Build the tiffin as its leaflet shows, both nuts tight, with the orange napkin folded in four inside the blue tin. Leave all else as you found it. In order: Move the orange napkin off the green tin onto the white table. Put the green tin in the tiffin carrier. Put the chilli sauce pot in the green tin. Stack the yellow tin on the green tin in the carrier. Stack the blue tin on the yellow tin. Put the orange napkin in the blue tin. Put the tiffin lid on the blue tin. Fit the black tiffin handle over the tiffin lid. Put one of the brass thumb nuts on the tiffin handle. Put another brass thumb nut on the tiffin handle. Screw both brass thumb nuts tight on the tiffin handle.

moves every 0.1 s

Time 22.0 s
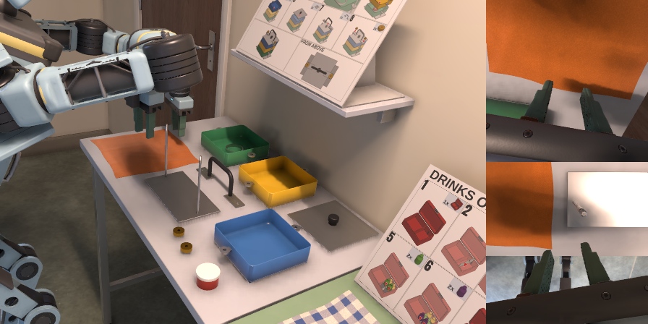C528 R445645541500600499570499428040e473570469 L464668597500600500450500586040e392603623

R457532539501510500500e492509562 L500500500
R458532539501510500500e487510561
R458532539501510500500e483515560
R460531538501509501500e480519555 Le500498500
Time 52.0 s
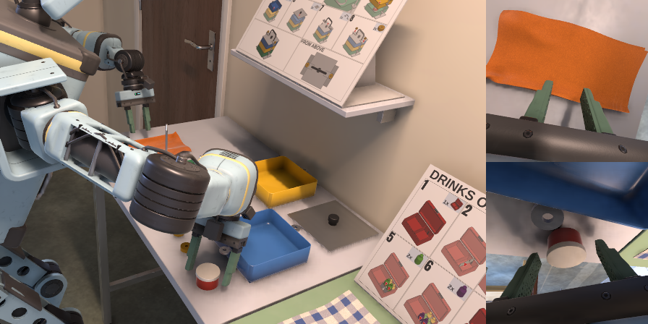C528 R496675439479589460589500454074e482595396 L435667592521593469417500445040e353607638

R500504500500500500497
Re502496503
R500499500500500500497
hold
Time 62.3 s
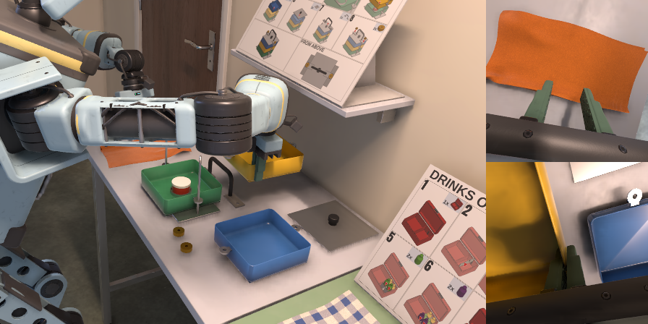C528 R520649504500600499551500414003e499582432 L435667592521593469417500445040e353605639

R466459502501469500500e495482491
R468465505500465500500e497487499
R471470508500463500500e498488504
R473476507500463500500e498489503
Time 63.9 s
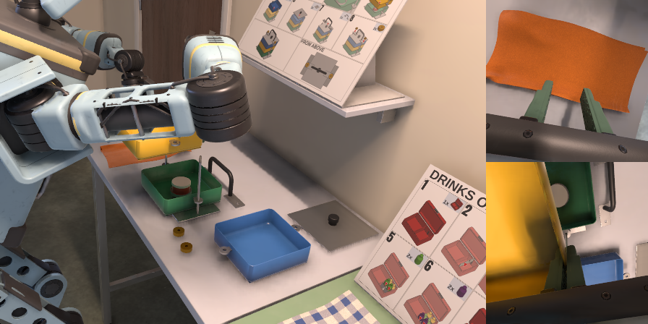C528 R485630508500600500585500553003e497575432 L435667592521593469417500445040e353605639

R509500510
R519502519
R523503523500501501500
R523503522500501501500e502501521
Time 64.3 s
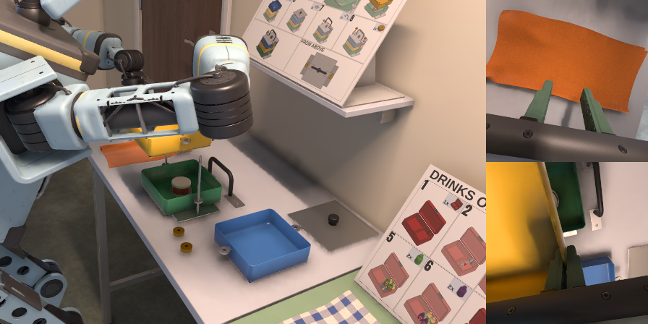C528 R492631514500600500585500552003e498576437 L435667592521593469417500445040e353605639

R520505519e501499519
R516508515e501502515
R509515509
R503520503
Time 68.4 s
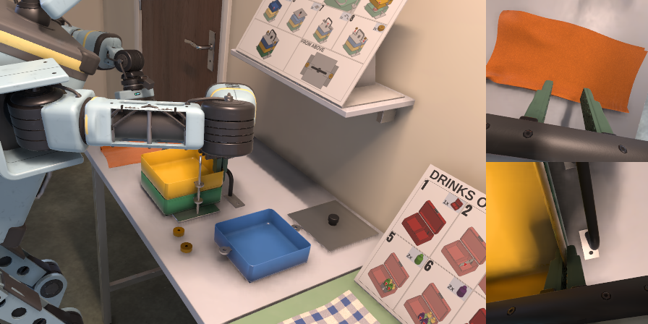C528 R499664520499600500585501552003e501591446 L435667592521593469417500445040e353605639

R505501498
R502501498
R499501498499500500519
R498501499
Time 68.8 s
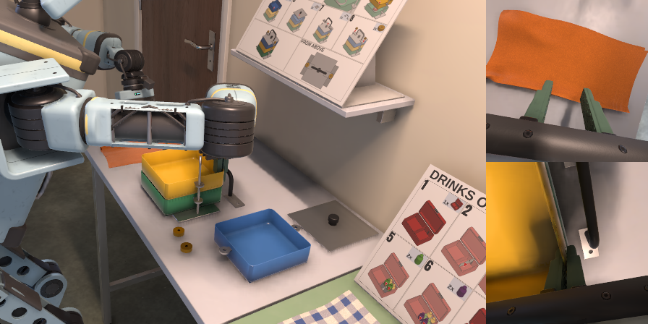C528 R500664520499600500585501552009e501591446 L435667592521593469417500445040e353605639

hold
R499501500
R499500500
R500491500
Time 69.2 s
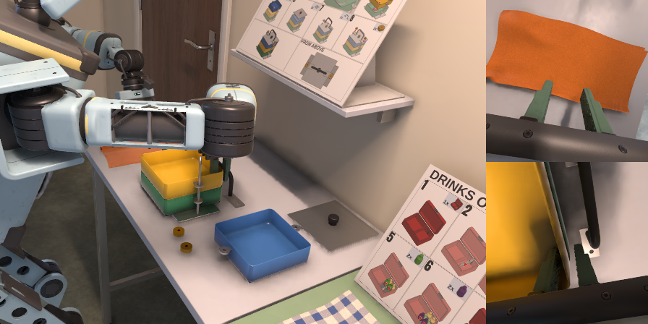C528 R499664520499600499585501552022e501591446 L435667592521593469417500445040e353605639

R500480500
R501469499
R501467498500498500504e498481496
R506474495500492500500e498484493
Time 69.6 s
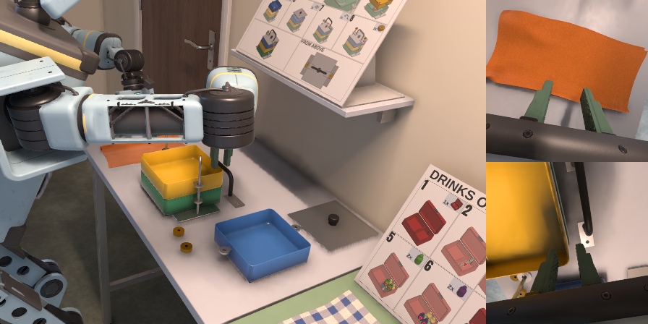C528 R500651519500600500584501555026e501585444 L435667592521593469417500445040e353605639

R512484491500484500500
R518496486500475500500
R523504483500469500500
R525509481500466500500
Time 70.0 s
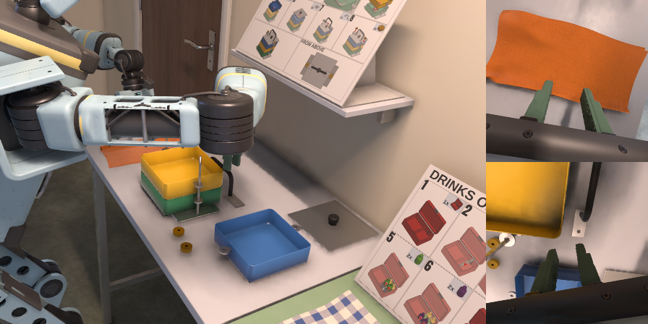C528 R508650513499600499556501583026e500585438 L435667592521593469417500445040e353605638

R524511481500465499500
R524512481500464499500e499507485
R524513481500464499500e498504485
R524514481500464500500
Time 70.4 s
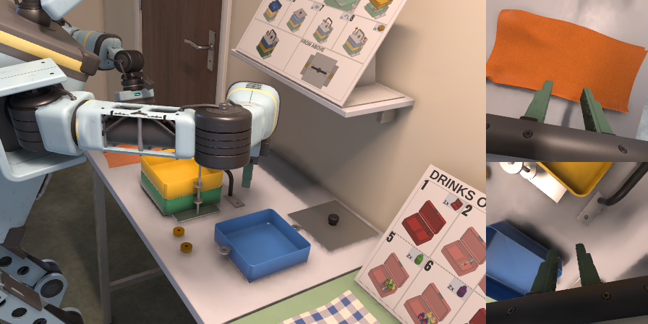C528 R518655504500600499506501600026e499588432 L435667592521593469417500445040e353606639

R525512482501465500500
R523516482500466500500
R522512484500468499500
R517509487500475499500
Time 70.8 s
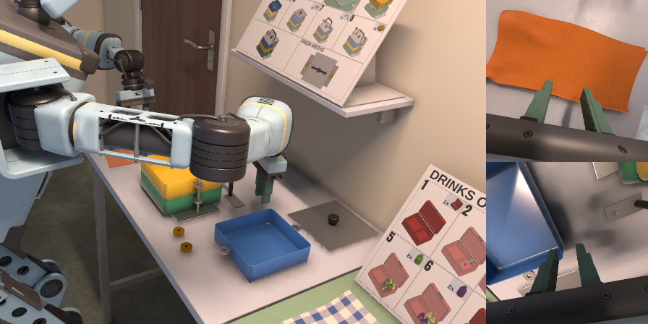C528 R527661496500600500459500591026e498592427 L435667592521593469417500445040e353605638

R511506491500483500500
R505503495500491500500
hold
R500500500
hold
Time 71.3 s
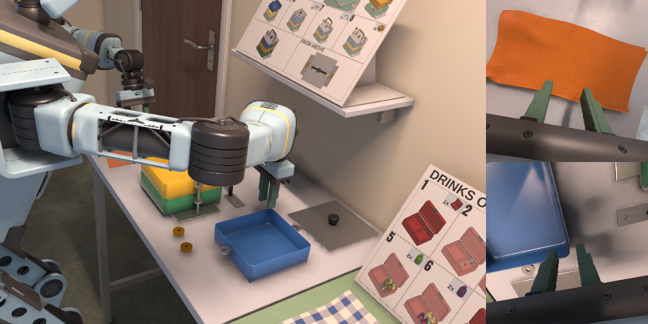C528 R529662494500600500449500586026e498593426 L435667592521593469417500445040e353605639

R500502500
R498508500e500498500
R496516499
R497520499
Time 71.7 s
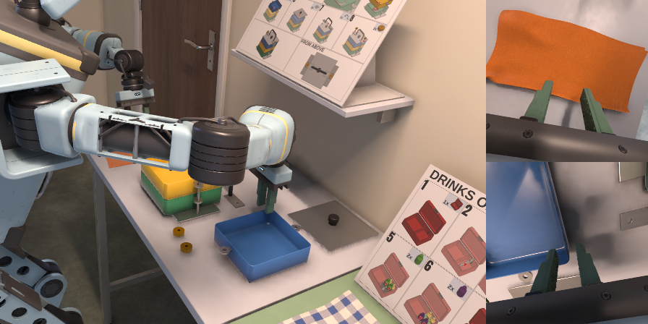C528 R528667494500600500449500586026e498593426 L435667592521593469417500445040e353605639

R499523499
R500524500
R500523500500500500474
R500514500
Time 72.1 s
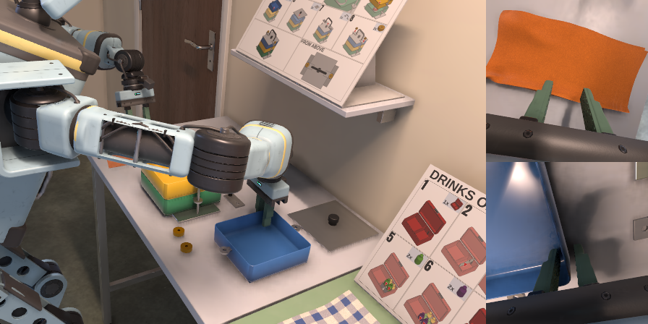C528 R528677494499600499449500586014e498598427 L435667592521593469417500445040e353605639

hold
R500500501
R500498500
R499488500501501500500
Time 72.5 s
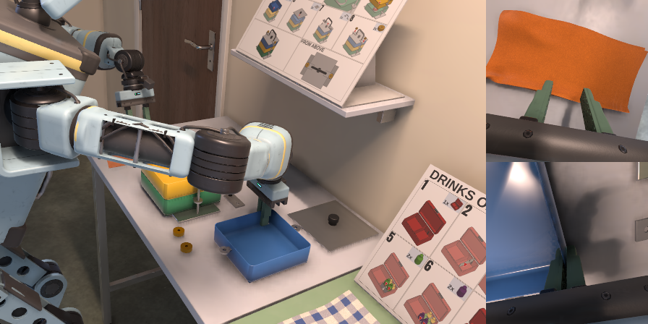C528 R528677494500600500449500586003e498598428 L435667592521593469417500445040e353605639

R497474499501503500500
R487461497500509500500e497483487
R476453494499517500500e495478483
R466452492499524501500e493480480
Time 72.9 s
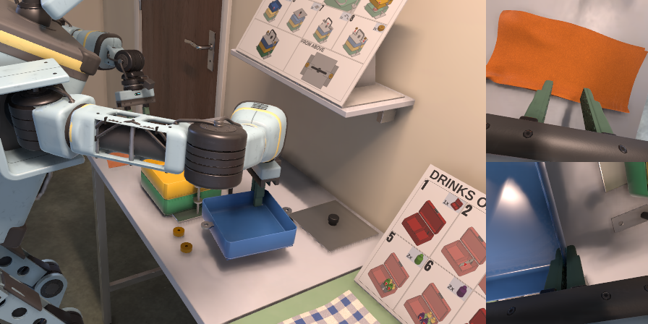C528 R521659493500600501466499594003e497592422 L435667592521593469417500445040e353605639

R462453492499527501500e493483482
R459456491499529501500e493484484
R459456493499531501500e494485488
R459456497499533501500e495483495
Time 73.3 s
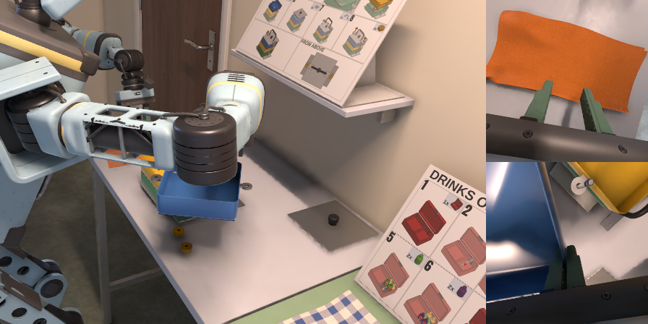C528 R503640490501600501511499599003e493585414 L435667592521593469417500445040e353605639

R459461503499535501500e498480504
R464470512499537501500
R469478521499537502500
R476490528499535502500
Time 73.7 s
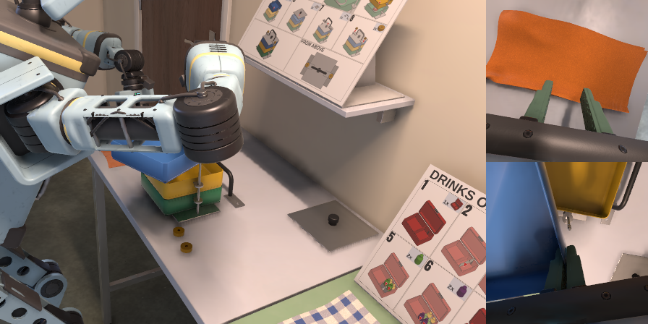C528 R489629497501600501562499579003e494577419 L435667592521593469417500445040e353606639

R481499531500533501500e507487534
R486504526500526501500e505490529
R492504518500517501500
R496503509500508502500
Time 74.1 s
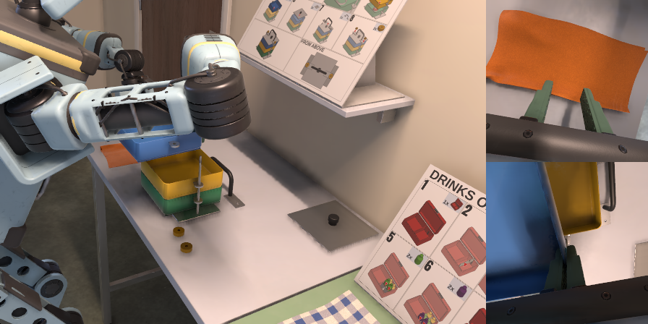C528 R485630507501600500585499553003e496573431 L435667592521593469417500445040e353605639

hold
R500499500500500501500
R500499501
hold
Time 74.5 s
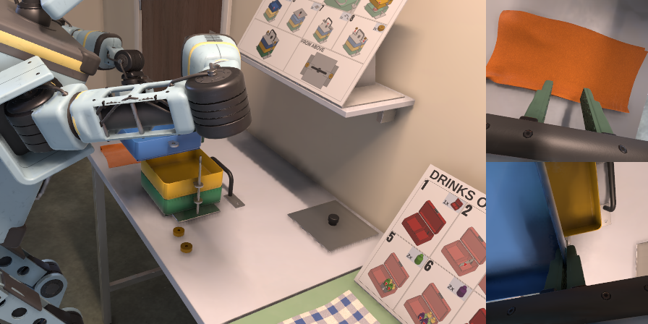C528 R485630508501600500585499552003e497573432 L435667592521593469417500445040e353605639

R501500502
R510500509500500502500
R519500517
R524500521
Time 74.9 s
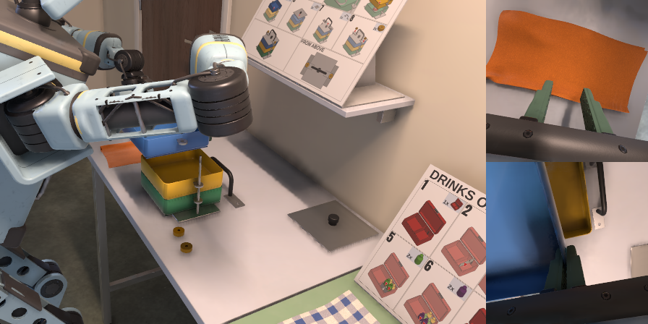C528 R491631512500600500585501552003e498574435 L435667592521593469417500445040e353605639

R524501521500501501500
R520504519e501499518
R517508516e501500515
R510514509
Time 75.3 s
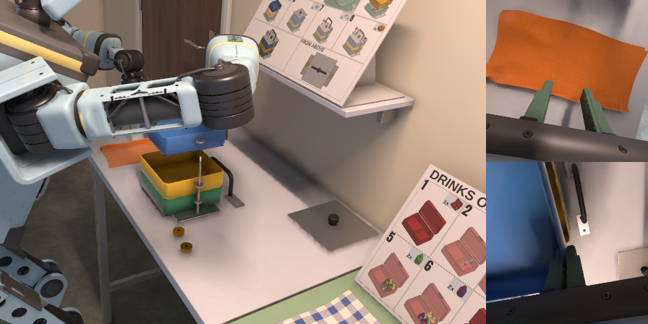C528 R500633520499600500586501552003e499575443 L435667592521593469417500445040e353606639

R503518503
R500514499
R499504500
R499499500
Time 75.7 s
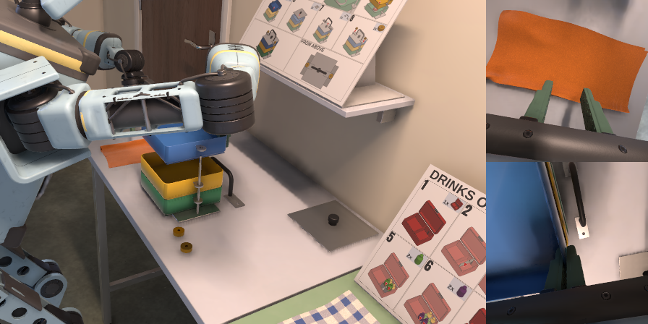C528 R500638520500600500586501552003e499577444 L435667592521593469417500445040e353605639

hold
R500500500
R500506499
R500512499
R499515499
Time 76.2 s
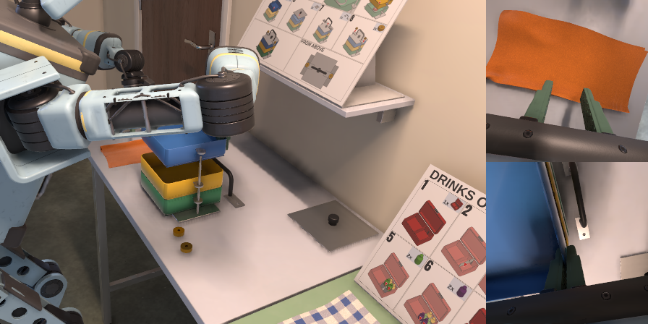C528 R500641520500600500586501552003e500579443 L435667592521593469417500445040e353605639

R499514500
R500508500
R500502500
hold
hold
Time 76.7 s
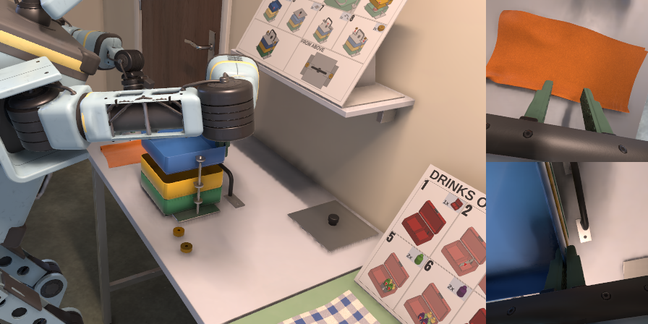C528 R500645520499600500586501552003e500581444 L435667592521593469417500445040e353605639

R500503500
R500507500
R499509500
R499508500
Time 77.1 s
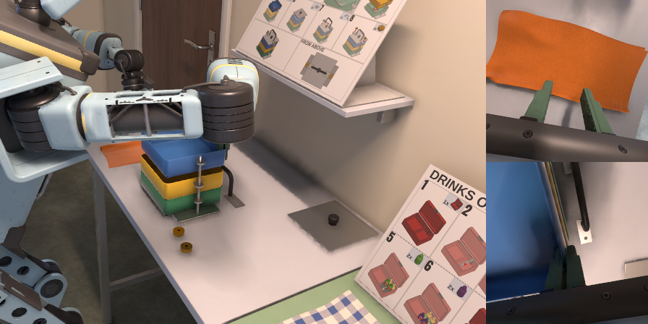C528 R500648520499600500586501552003e500582444 L435667592521593469417500445040e353605639

R500505500
hold
hold
hold
R500502500
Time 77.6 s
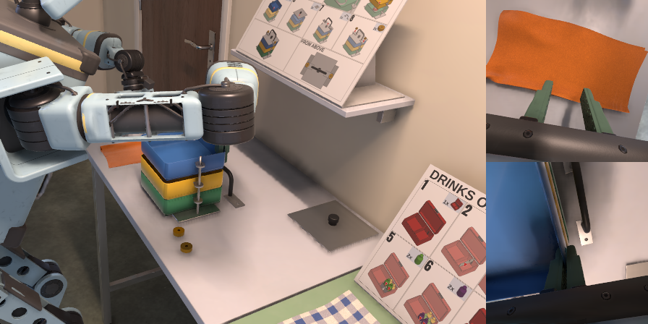C528 R500649520499600500586501552003e500583444 L435667592521593469417500445040e353605639

R500504500
R500506500
R500505500
R500503500
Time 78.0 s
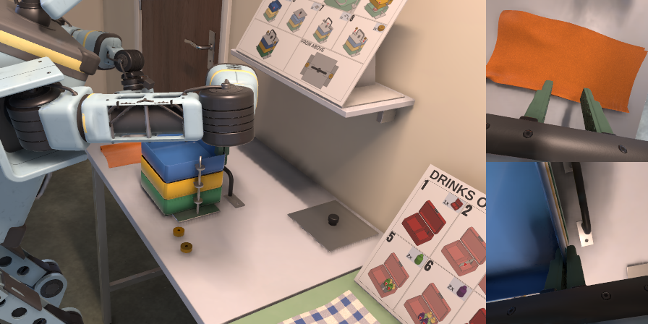C528 R500651520500600500586500552003e500584444 L435667592521593469417500445040e353605639

hold
hold
R498503497500500501509
R497503496
R496502498e500498498
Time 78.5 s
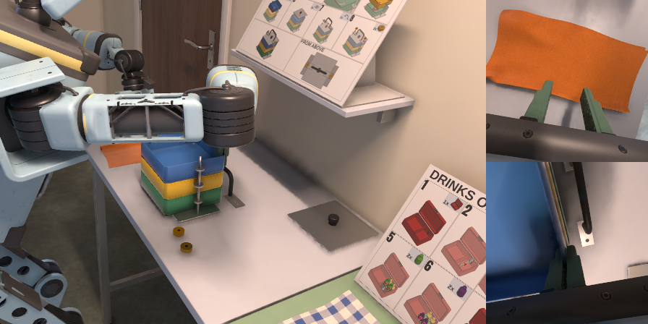C528 R500652519500600499586501552003e501584444 L435667592521593469417500445040e353605639

R496500501e499495503
R499500504e500499504 Le499498500
R504501505500500500500
R505502501
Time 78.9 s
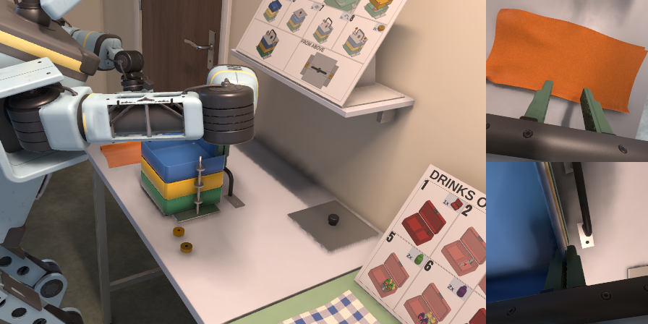C528 R500652520499600499585501552003e500584445 L435667592520593469416500445040e353606639

R505498498
R501499498
R498500499
R497499499
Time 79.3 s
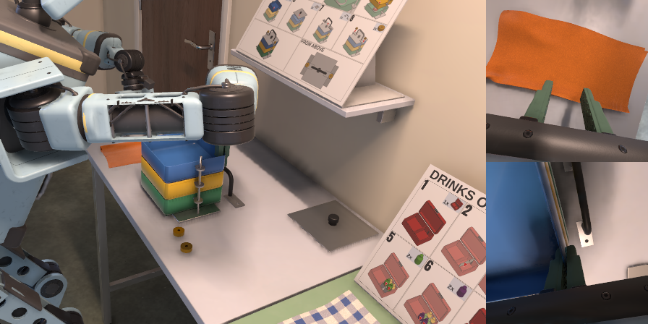C528 R500652520500600499585501552003e500584445 L435667592521593469417500445040e353605639

hold
L500500500
hold
R499500500500500500519
hold
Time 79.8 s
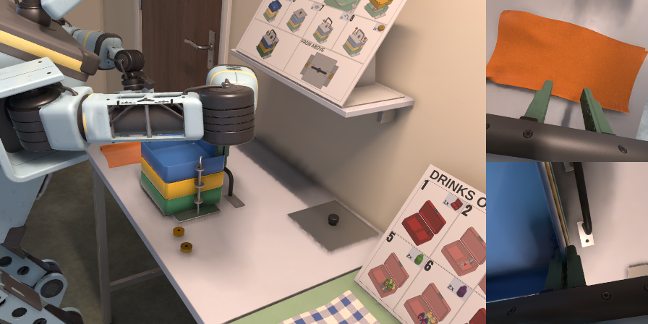C528 R499652520500600499585501552011e500583444 L435667592521593469417500445040e353605639

hold
hold
R501498500
R501489500
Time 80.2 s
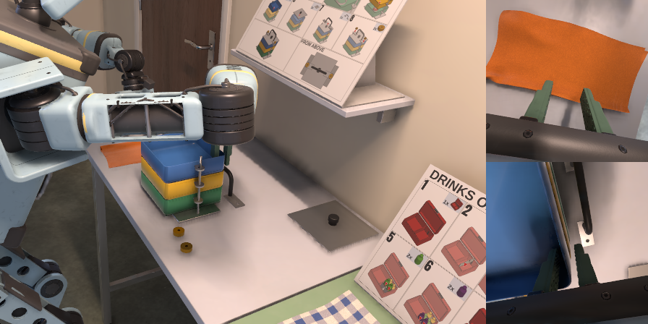C528 R499651519500600499585501552022e500583444 L435667592521593469417500445040e353605639

R500478500
R499468501
R496465504
R486472516501500500500e497484514
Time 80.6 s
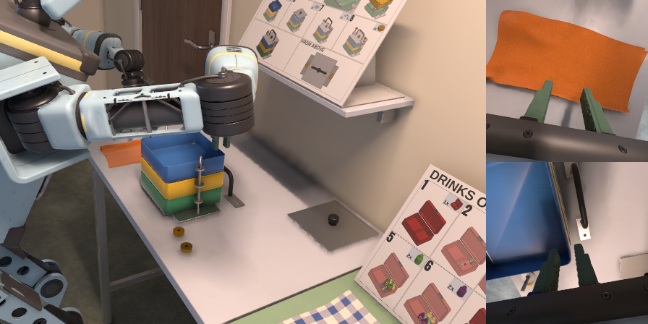C528 R498638521500600500586500552022e500579444 L435667592521593469417500445040e353605639

R476481530501500501508e496485529
R466489543501500501500e495490542
R459497549501500501513e492496552
R457501551502500501500e488496554
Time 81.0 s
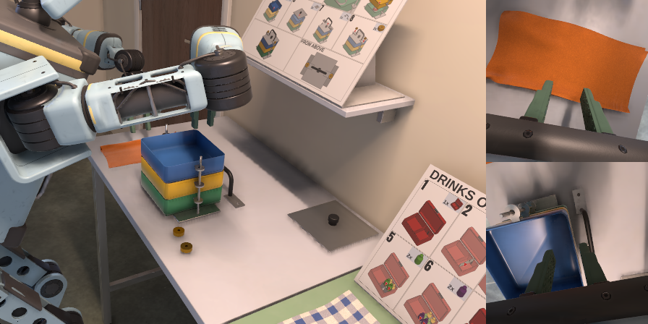C528 R484634541499600502585500552035e498574461 L435667592520593469417500445040e353605639

R456510549502499502505e486502552
R456519546
R458530540501499501500
R459539535502499501500
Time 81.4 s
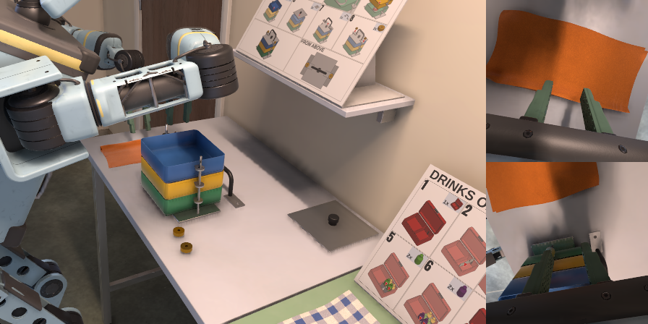C528 R466644561497600503585501553040e492577484 L435667592520593469417500445040e353605639

R461543530502499501500e482524538
R462545526502499501500e481524534
R465543523502499501500e481523529
R473534518503499501500
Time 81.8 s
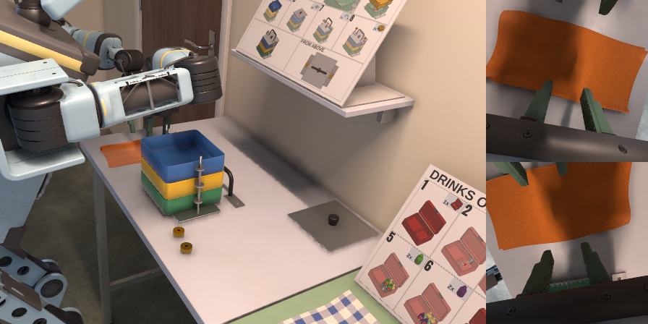C528 R450663572496600506584501555040e484588500 L435667592521593469417500445040e353605639

R482524512
R491513505
R498504501501500500500
hold
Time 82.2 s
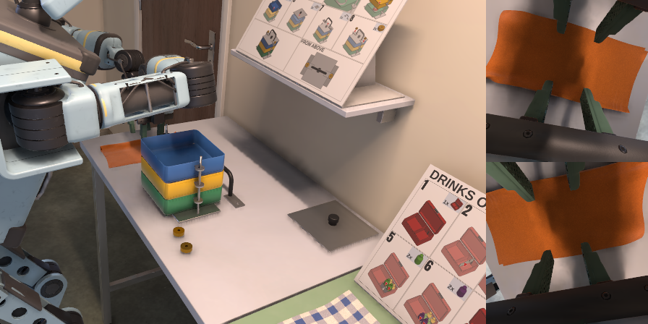C528 R447667575495600508584500555040e481592504 L435667592521593469417500445040e353605639

hold
R500511500500501500500 L501512500500502500500
R499522501500502500500 L502522500500503500500
R499524501500502501500 L502523500
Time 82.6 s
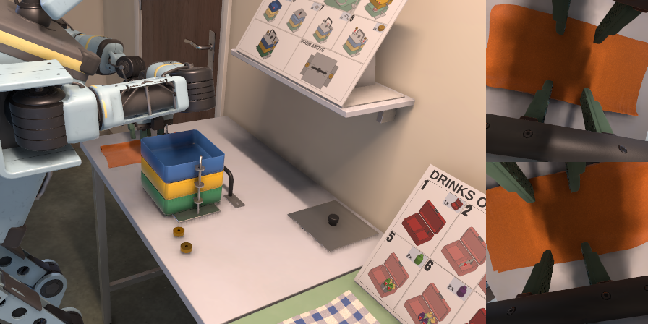C528 R447673575495600508585500553040e481595504 L436673592520593468415500447040e354607638

R500519501500502500500 L502517501500501500500
R500514500 L500513500500501500500
R500510500 L500510500
R501506500
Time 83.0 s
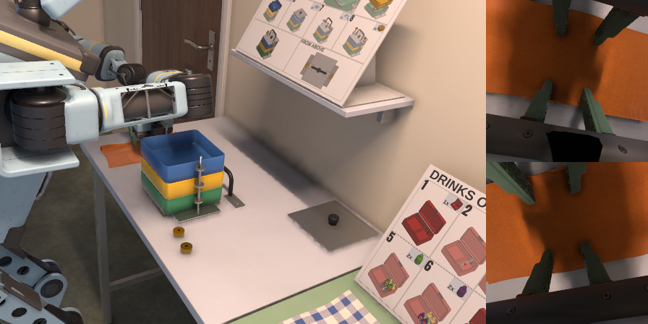C528 R447679575496600508585500552040e480600505 L436678592520593468415500448040e355610638

L499502500
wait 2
R500501500500500500490 L499502500500500500490
R500501500500500500490 L500501500500500500490
R501501500500500500490 L500501500500500500490
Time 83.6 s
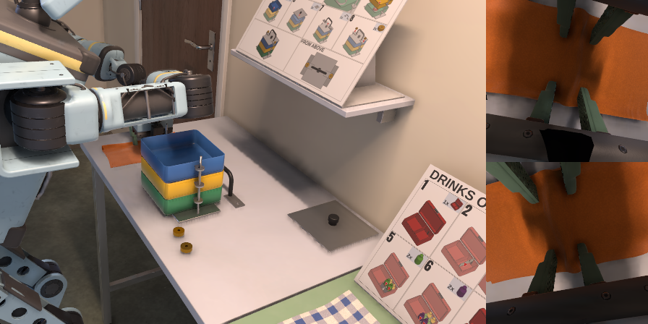C528 R447679575495600508585500552030e480600505 L436678592520593468415500448031e355610638

R501501500500500500490 L500501500500500500490
R501501500500500500490 L499501500500500500490
R500501500500500500490 L499501500500500501490
R500501500500500500491 L500501500500500501491
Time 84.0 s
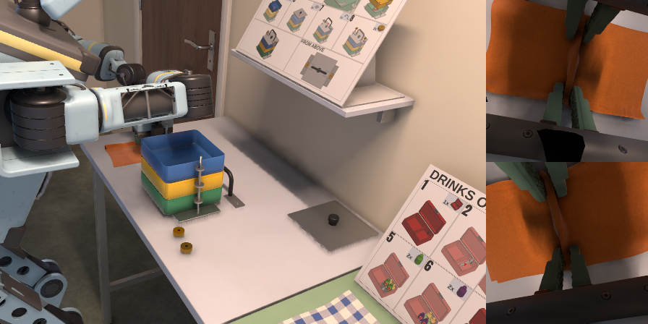C528 R447679575495600508585500552011e480600505 L436678592520593468414500448011e355610638

R500501500500500500495 L500501501500500500494
L500501500500500500495
R501501499
hold
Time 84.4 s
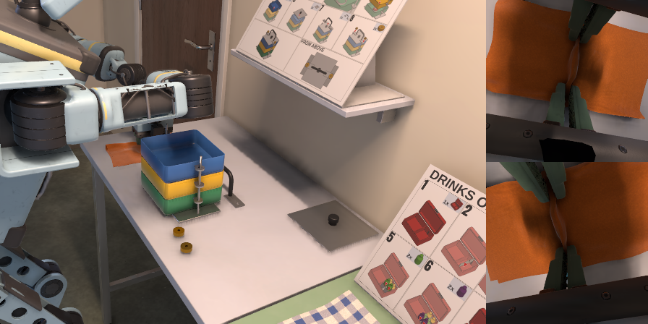C528 R447679575495600508585500552004e480600505 L436678592520593468414500448008e355610638

hold
hold
R501490499e500490501 L499491501
R501478499 L499478501
R500467499 L500466500
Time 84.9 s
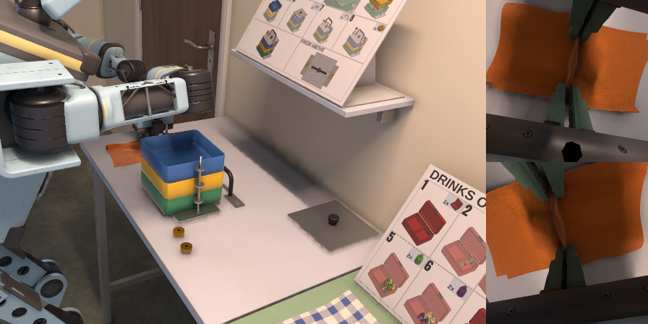C528 R447674575495600508585500552003e480596504 L436673592520593468414500448007e354608638

R500461499 L500460499
R501454499 L500455499
R500451497499500500500e502470494 L500452498
R500451492e503468491 L500451493
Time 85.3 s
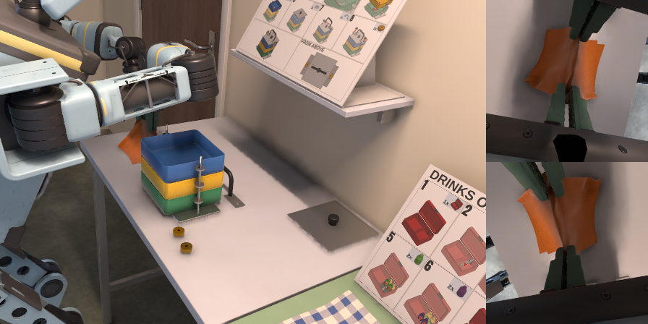C528 R447655575495600508585500552003e482585502 L436654592520593468414500448007e354602639

R500453486 L500453487
R501454480 L500454481e509479501
R501455477 L501455477
R501456475 L501455476
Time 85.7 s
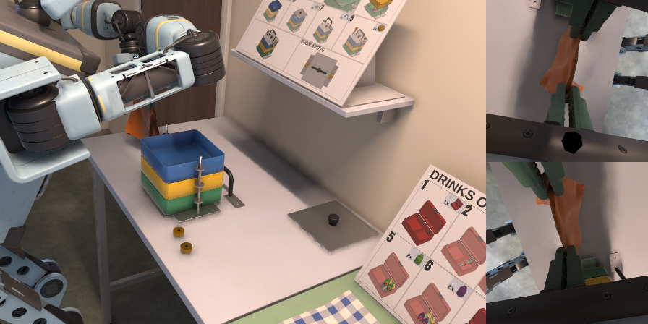C528 R447634567495600508585500552003e485574495 L436634584520593468414500448007e358593639

R501455475e506475478 L500455476
R501457475e504473477 L500456476
R502459475 L502458475
R506465473 L505465473
